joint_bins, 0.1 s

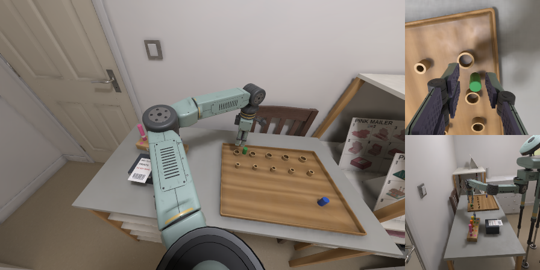R joints -34 101 88 93 79 91 40, 753 -118 100, -1 0 -100, 99 -16 -1, 34. Torso joints 606. Base. Camera 239 11 582, 73 10 -67, 13 -99 0

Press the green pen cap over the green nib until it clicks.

132 126 130 127 130 126 126 72 128 128 128 128
